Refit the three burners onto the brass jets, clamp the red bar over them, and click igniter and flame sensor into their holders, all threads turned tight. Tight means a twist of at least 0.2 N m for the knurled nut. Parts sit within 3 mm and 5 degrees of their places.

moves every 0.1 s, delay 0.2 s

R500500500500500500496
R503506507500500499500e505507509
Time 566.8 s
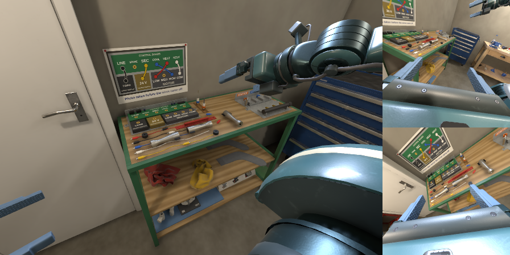C536 R532540355458552574590532528110e609502262 L427581289570515570571496430110e396594178 E463536

R508516519499499498490e511519524
R513528534499498496500e511522535
R517538545499497494492
R519543550499497493500
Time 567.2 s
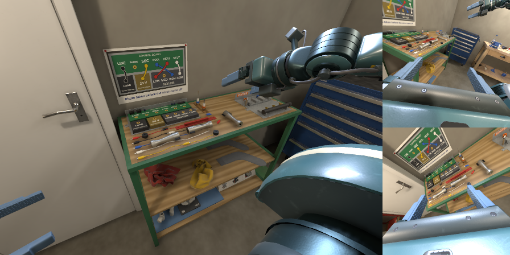C536 R534545361458554573591531529098e611505266 L427581289570515570571496430110e396594178 E463536

R520544551499497493492
R521544552500496493500
R521544552500496493493
R521543552500497492500
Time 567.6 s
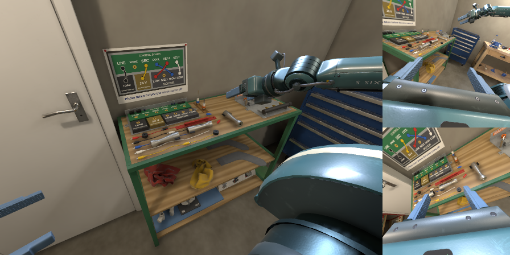C536 R542563381460559570592522533082e612512284 L427581289570515570571496430110e396594178 E463536

R521543552500497492492
R521543553500497493500
R522544553501497493492
R522543553501497493500
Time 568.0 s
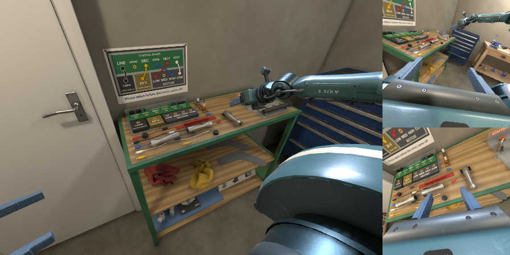C536 R550581402463563568592513538067e609523301 L427581289570515570571496430110e396594178 E463536

R522542553501498493497
R519536546501498494500
R515529535501498495500
R510517521
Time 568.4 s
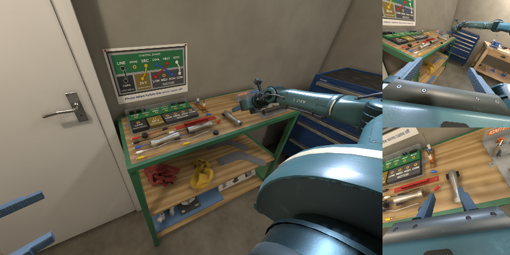C536 R559600424466567566590504542056e602544316 L427581289570515570571496430110e396594178 E463536

R504506509
hold
hold
hold
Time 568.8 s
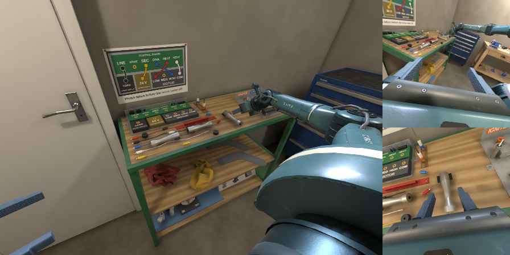C536 R562606431467567566590501544056e594555322 L427581289570515570571496430110e396594178 E463536

hold
R497512504500500500493
R493524509500500499490
R490533513
R491532514
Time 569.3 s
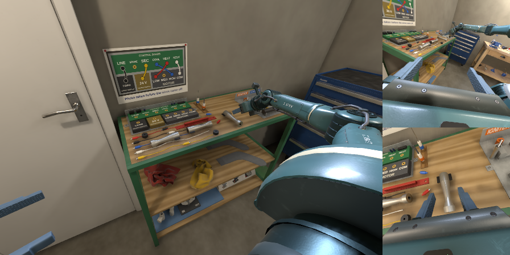C536 R562607432467567566590500544055e593556323 L427581289570515570571496430110e396594179 E463536

R493527512
R496520510
R498511506
hold
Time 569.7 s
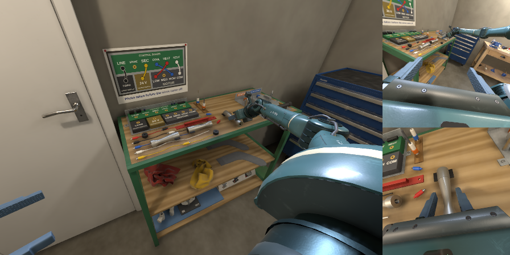C536 R558620437468568566590500544046e583565328 L427581289570515570571496430110e396594178 E463536

hold
R500499499500500500460
R500500500500500500460
R501500500500500500460
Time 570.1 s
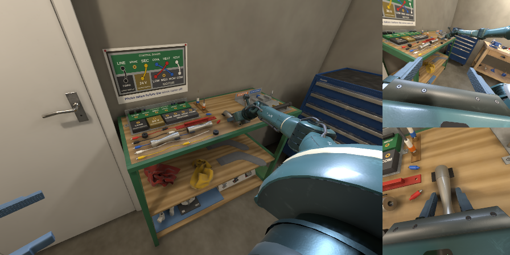C536 R557623439468567566590500544046e579567329 L427581289570515570571496430110e396594178 E463536

R500500500500500500467
hold
hold
hold
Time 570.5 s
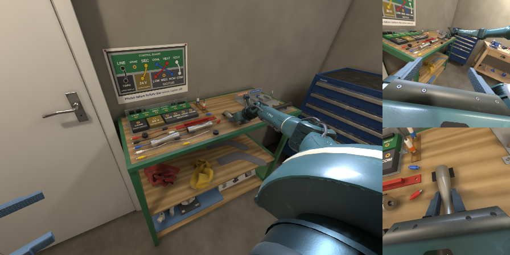C536 R557623438468568566590500544027e579567329 L427581289570515570571496430110e396594178 E463536

hold
R500485500
R500469499
R501454499
R501450497
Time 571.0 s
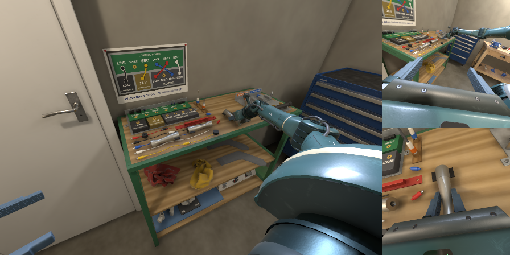C536 R557619438468568566590499544026e580566329 L427581289570515570571496430110e396594178 E463536

R502446495
R503446493
R504454490500499500500
R505466488
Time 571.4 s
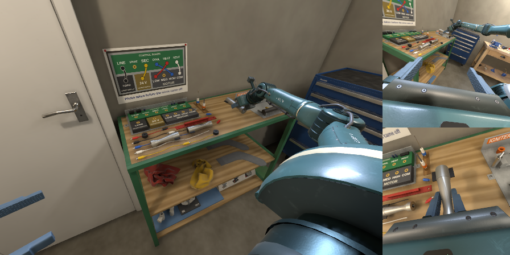C536 R558598437468568566590499544026e588557327 L427581289570515570571496430110e396594178 E463536

R504482491
hold
hold
hold
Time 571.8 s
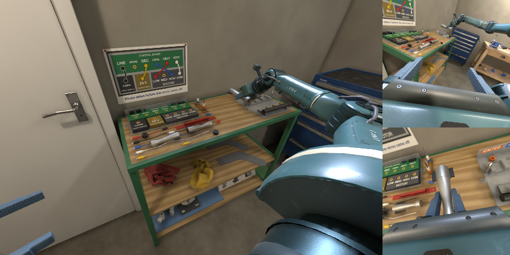C536 R560586433468568566590499544026e594550323 L427581289570515570571496430110e396594178 E463536

hold
B502498499
B507493497
B512488495
B517483493
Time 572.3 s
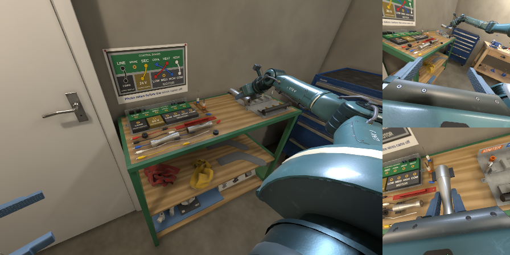C536 R560586434468568566590499544026e594550324 L427581289570515570571496430110e396594179 E463536

B521478491
B525474490
B528471488
B531468487
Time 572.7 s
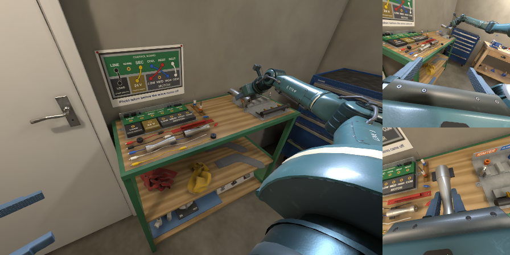C536 R560586434468568566590499544026e594550324 L427581289570515570571496430110e396594179 E463536

B534465485
B536462485
B537461484
B537461484
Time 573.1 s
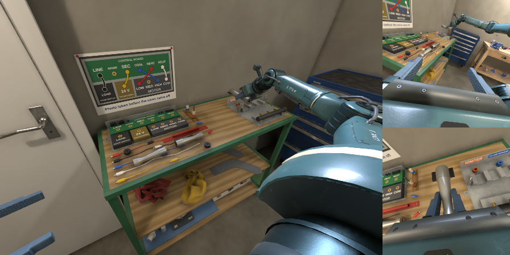C536 R560586434468568566590499544026e594550324 L427581289570515570571496430110e396594179 E463536

B537462484
B536462485
B535463485
B533465486
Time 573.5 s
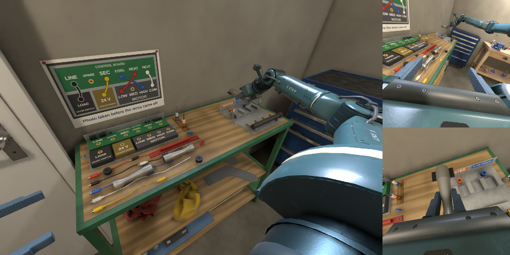C536 R560587433468568566590499544026e594550323 L427581289570515570571496430110e396594178 E463536

B531468487
B528471488
B524475489
B520479491
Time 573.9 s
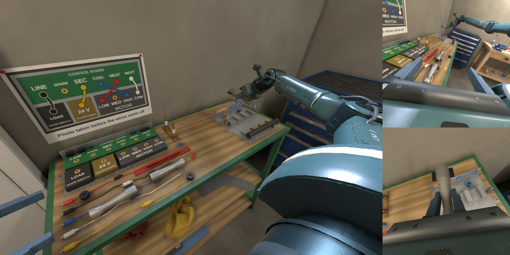C536 R560587433468568566590499544026e594550323 L427581289570515570571496430110e396594178 E463536

B516484494
B511489496
B506494497
hold
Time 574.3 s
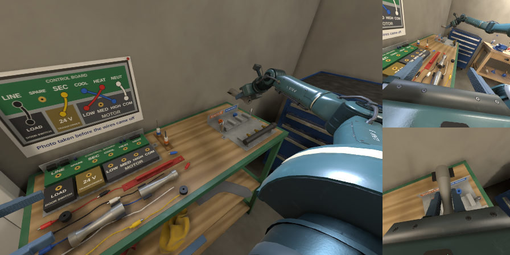C536 R560587433468568566590499544026e593550323 L427581289570515570571496430110e396594178 E463536

hold
hold
hold
hold
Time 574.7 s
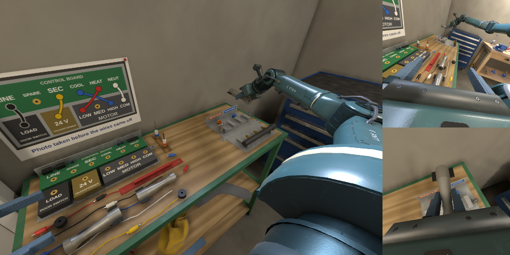C536 R560587433468568566590499544026e594550323 L427581289570515570571496430110e396594178 E463536

E507500
E529500
E561500
E591500
E605500
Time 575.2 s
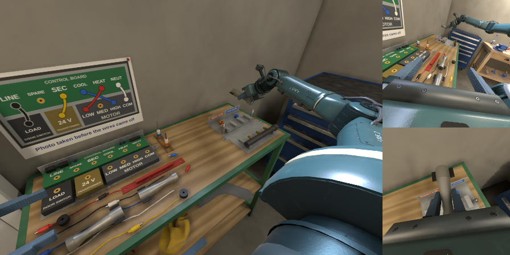C536 R566587432470568567591499542026e597550320 L429581291572515568569496428110e394594182 E465536

E597500
E569500
hold
hold
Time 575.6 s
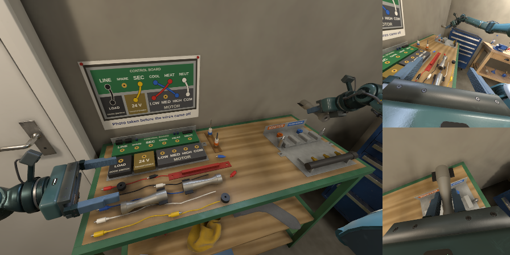C536 R639587391498568573600499504026e625550276 L459581313592515535536496407110e385594225 E487536

hold
hold
hold
hold
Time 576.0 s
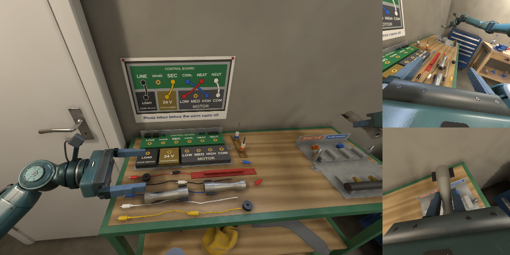C536 R659587371507568573600499491026e630550260 L470581317596515523523496403110e386594240 E495536

R490510491500497500500
R478522482501494500500
R467533472501492500500
R461538467501490500500
R465536470500491501500
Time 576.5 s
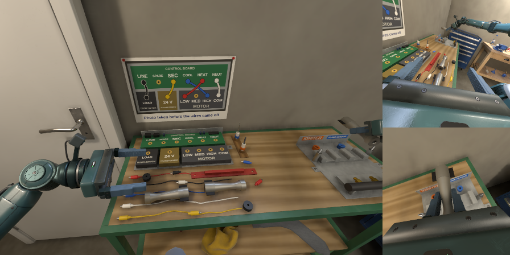C536 R653593366504567574600499496026e632548254 L470581317596515523523496403110e386594240 E495536

R474527478500493501500
R486514488
hold
hold
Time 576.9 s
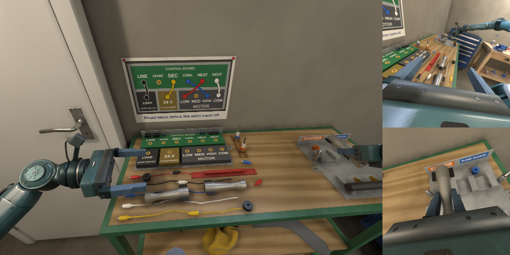C536 R640606355494567574600500507026e633540245 L470581317596515523523496403110e386594240 E495536

hold
hold
hold
R500510500500499499500 L501509501498501508490
R501521499 L504519501497502516472
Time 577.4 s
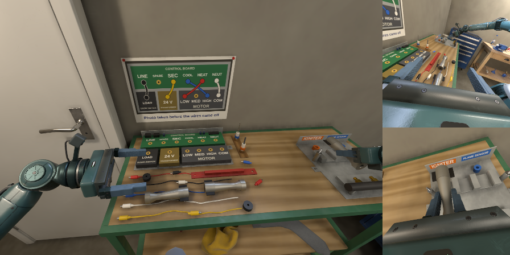C536 R640606354494567574600500508026e633539245 L470581317596515523523496403110e386594240 E495536

R501527499499499499500 L506530502495504526500
R501523500 L506538502494505533466
R500518500 L504541503495504536500
R500513499 L503538503496504535475
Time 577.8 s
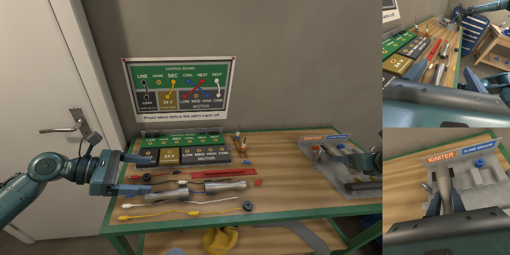C536 R640615354494568573600499509026e633542247 L472590318589542517520497402084e383589246 E495536

R501506495 L501530502497503528500
R501501491 L500520502498502520500
R501498489 L500511501499501511500
R501499489500501500500
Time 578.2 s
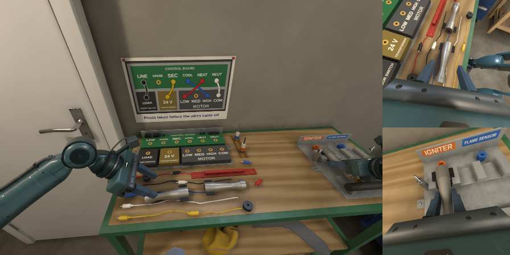C536 R640619353494568573600499509026e633545248 L473605319563577510516500401055e386584262 E495536

R501500493
hold
hold
R500500500500500500511 L506509500500501499493
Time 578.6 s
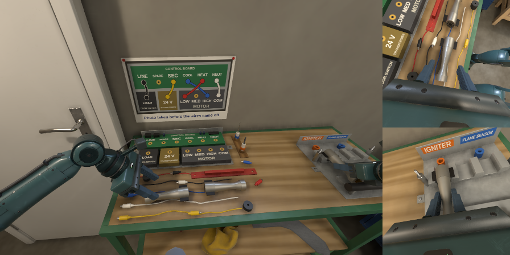C536 R641619349495567574600499508026e633541246 L473606320558581510516500401055e388584266 E495536

R499500501 L512519502500501499490
L515527502
L514529502
L511525502
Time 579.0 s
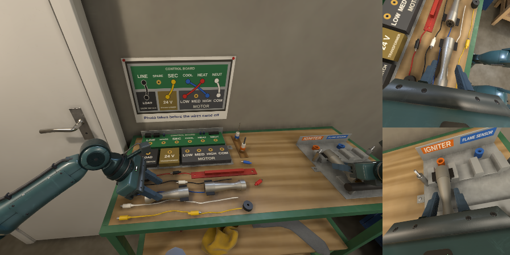C536 R641619350495568574600499508037e633542246 L477611320559580509515500401045e390586266 E495536

R500497500 L508518501500501500460
R500486500 L504509501500500500460
R499472500500499500500 L501503500500500500464
R492462499500496500500
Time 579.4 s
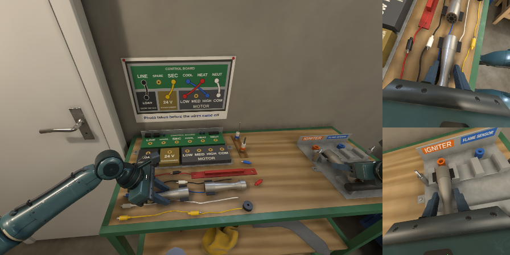C536 R640618350494568573600499508037e633542246 L481621321559580508514500401032e394590266 E495536

R483459497500493500503
R467466495500487500500
R453475493500481500504
R443487492500476500500
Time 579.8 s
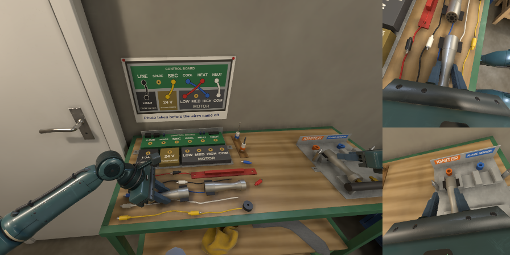C536 R636603349490568573599499515040e633534242 L481621321559580508514500401026e394591266 E495536

R437495491500473500503
R433502490500472501500
R432505489500471501500
R431508488500471501500
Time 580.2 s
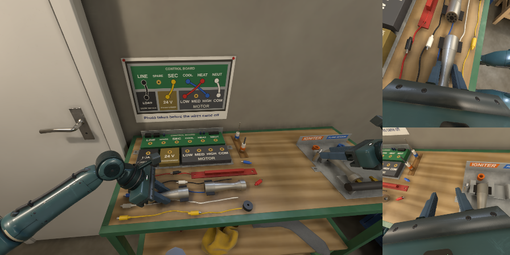C536 R612598345465568565587499548045e633532239 L481621321559580508514500401026e394591266 E495536

R431509487500471500505
R432510486500470500500
R432510486500470500500
R433509486500471501500
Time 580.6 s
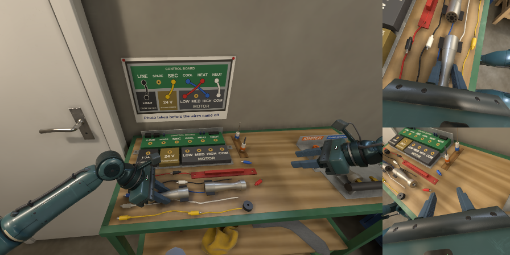C536 R583601340441567545560499580050e633539244 L481621321559580508514500401026e394591266 E495536

R434509486499471501504
R435509486499471500500e483534541
R439509486500473500500
R450507489500478500500
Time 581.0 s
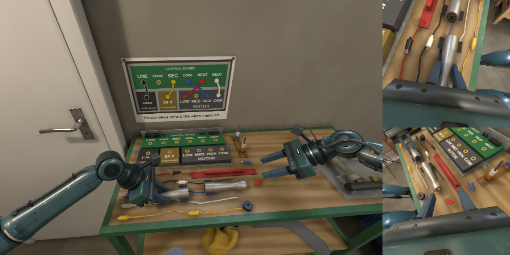C536 R555605334427567516521500598054e630553257 L481621321559580508514500401026e394591266 E495536

R465506492500484500500
R482502496500492500500
R494501498
hold
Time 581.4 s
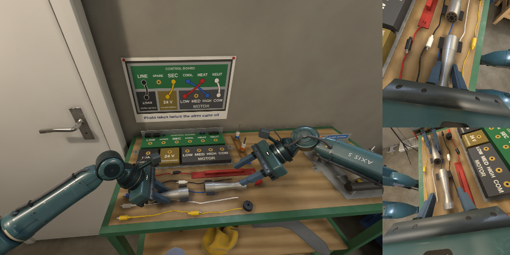C536 R536608329426567494491500600054e622564272 L481621321559580508514500401026e395590266 E495536

hold
R494510499500500500494 L500488500
R488520498500500500492 L499474500
R484528497 L497460501
R485528498 L494453500
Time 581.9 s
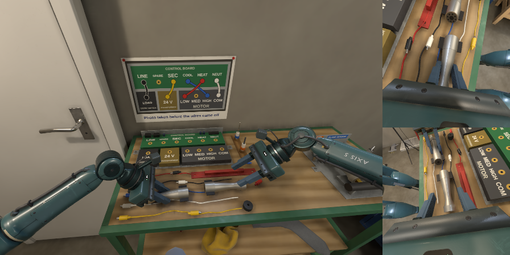C536 R535609329426567494491500600053e621565273 L481619321559581508514500401026e394590266 E495536

R487524498 L492448499
R491517499500500500460 L492448499
R495509500500500500460 L494457499
R498503500500500500463 L495469499
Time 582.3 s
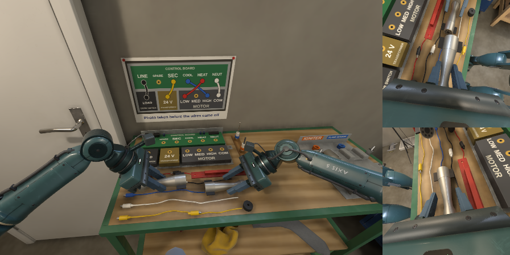C536 R528620328426567493491500600046e618571275 L479601320559581509514500401026e393584271 E495536

L497483499
hold
hold
hold
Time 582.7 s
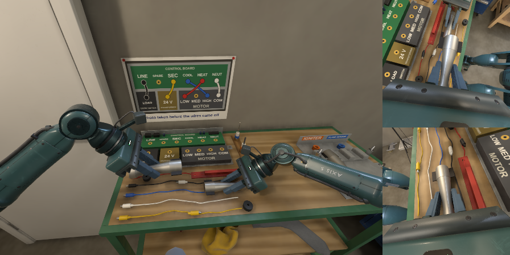C536 R527622328426567494491500600026e617572276 L476587320559581508514500401026e392578274 E495536

R501487500
R502472500
R504457501
R506450500
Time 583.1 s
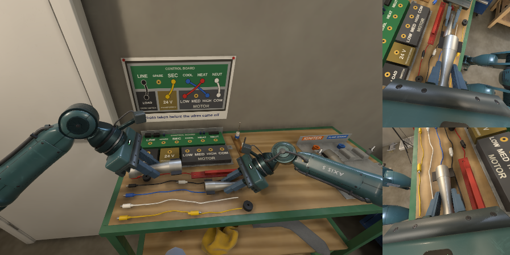C536 R527619328426567493491500600026e617572275 L476587320559581508514500401026e392578274 E495536

R509445500
R510445500
R508454500e505482500
R506466500e503486501
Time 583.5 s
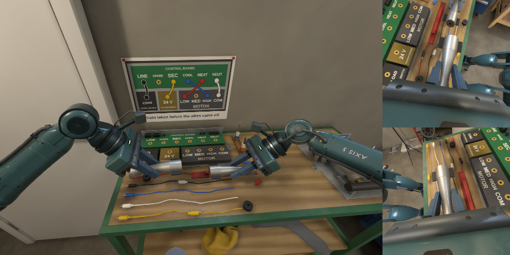C536 R530598328426567494491500600026e620564275 L476587320559581508514500401026e392578274 E495536

R503482500
hold
hold
hold
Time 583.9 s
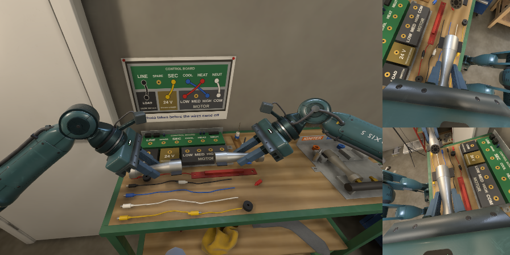C536 R532586328426567494491500600026e622559275 L477587320559581508514500401026e392578274 E495536

hold
B500498500
B500496499
B500493499
R501499500 B501490498
B501487498
